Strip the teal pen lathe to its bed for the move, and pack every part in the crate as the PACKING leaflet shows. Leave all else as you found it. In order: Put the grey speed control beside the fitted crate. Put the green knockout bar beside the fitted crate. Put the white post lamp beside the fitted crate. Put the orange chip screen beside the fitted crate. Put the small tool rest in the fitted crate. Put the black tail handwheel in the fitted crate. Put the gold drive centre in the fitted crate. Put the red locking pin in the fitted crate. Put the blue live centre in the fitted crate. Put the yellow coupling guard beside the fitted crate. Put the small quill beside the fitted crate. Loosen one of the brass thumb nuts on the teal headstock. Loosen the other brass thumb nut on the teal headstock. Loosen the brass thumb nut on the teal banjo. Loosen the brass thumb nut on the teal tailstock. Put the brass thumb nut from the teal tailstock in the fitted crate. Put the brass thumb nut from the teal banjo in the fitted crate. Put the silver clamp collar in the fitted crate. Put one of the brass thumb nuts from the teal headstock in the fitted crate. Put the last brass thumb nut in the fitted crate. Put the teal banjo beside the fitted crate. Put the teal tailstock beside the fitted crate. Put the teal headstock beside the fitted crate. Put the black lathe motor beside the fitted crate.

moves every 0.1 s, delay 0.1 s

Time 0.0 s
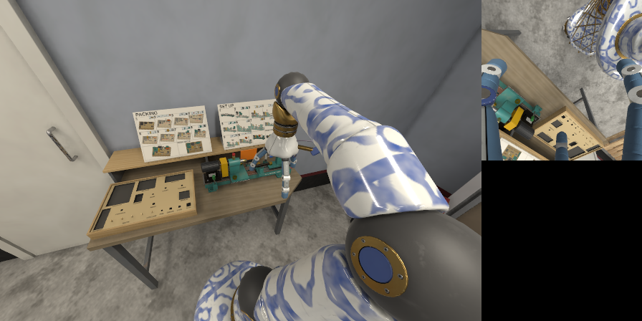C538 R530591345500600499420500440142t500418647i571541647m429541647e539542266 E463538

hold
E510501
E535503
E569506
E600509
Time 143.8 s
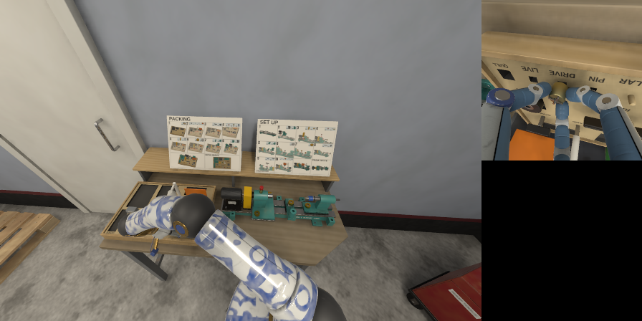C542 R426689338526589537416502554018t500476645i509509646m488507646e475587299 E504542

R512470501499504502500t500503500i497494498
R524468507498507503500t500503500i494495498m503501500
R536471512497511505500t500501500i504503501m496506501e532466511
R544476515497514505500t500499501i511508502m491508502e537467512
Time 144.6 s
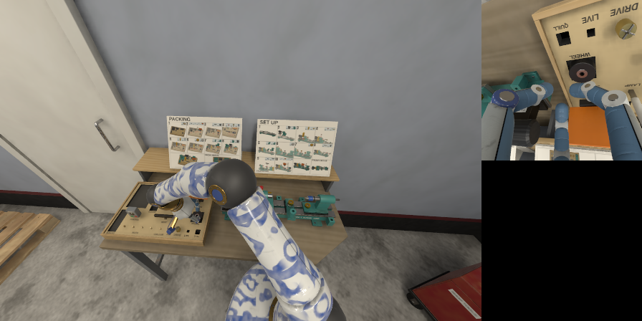C542 R453668346523594525435496576025t500479646i517511646m482510646e497564303 E504542

R549480518497514505500
R549480518497514506500
R550480517497515506500
R550480517496515506500
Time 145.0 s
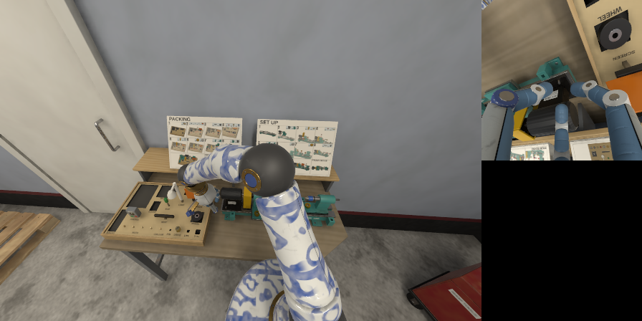C542 R474660353518597516453494588028t500478647i519511647m481511646e513554302 E504542

R549480517496515506500
R549480517497514505500
R549480517497514505500
R549480517497515506500
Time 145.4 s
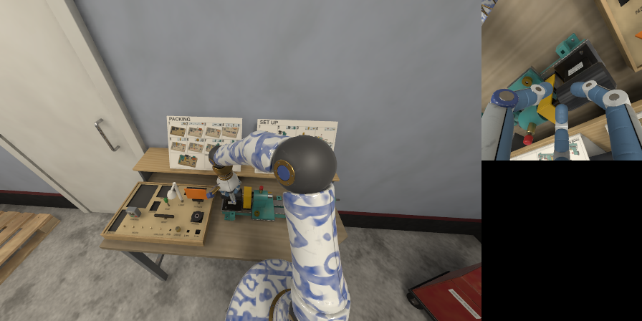C542 R494652360512599508474495596028t500478647i519511647m481511646e527548299 E504542

R550480517497515506500
R549480517497514506500
R545483515497513505500
R539486513498512504500
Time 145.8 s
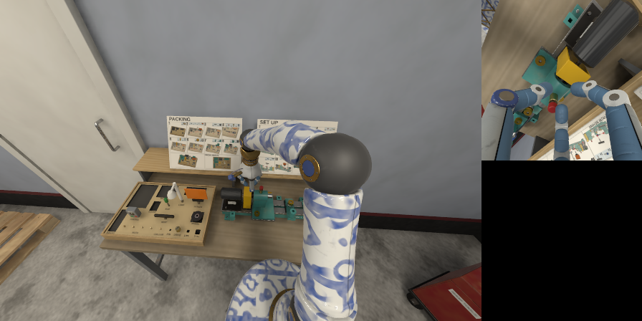C542 R515643367504600502495498600028t500478647i519511647m481511646e537545297 E504542

R527495509499508503500
R515504505499504501500
R506505502500502500500
R501502501
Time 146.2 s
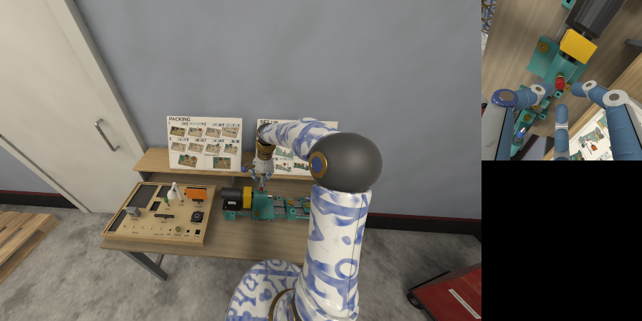C542 R525642370500600500506500600028t500478647i519511647m481511646e541546298 E504542

R500500500500500500500
hold
R500502500
R501507499
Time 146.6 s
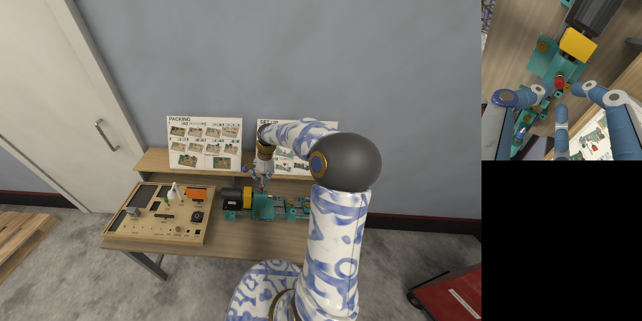C542 R525642371500600500506500600028t500478647i519511647m481511646e541546298 E504542

R501514498
R501518498
R501518499501500500500
R501515500
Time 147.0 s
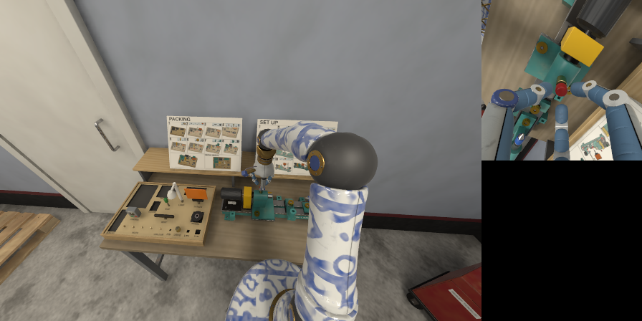C542 R526649370500600500506500600028t500478647i519511647m481511646e542547300 E504542

R500512500
hold
R500502500
hold
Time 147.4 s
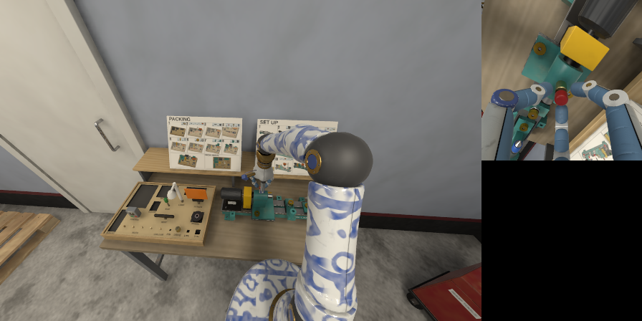C542 R525653370500600501506499600028t500478647i519511647m481511646e542548302 E504542

Rt500505500i496497500m504498500
hold
Rt500505500i496497500m504498500
Rt500505500i495497500m504498500
Rt500505500i495498500m504498500
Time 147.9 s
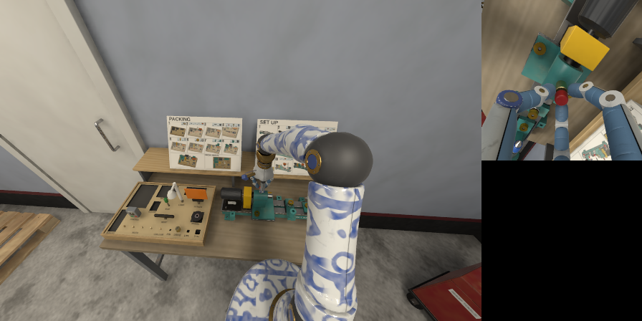C542 R525653370500600501506499600019t500483647i515508647m484509647e541548302 E504542

Rt500505500i495497500m504497500
Rt500506497i492495496m508495496
Rt500517490i478487484m522487485
Rt500527481i466481470m534480471
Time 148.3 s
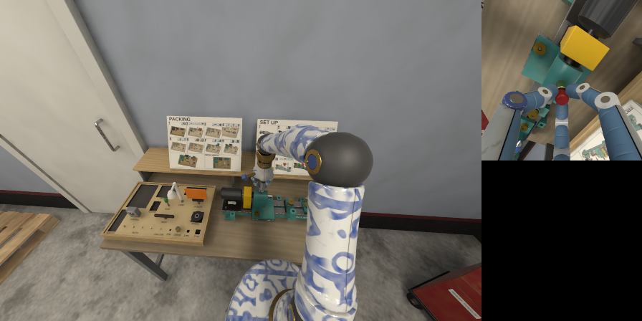C542 R525653370500600501506499600013t500486647i512507647m486508647e541548302 E504542

Rt500530479i464480466m536479467
hold
Rt500528480i465480467
hold
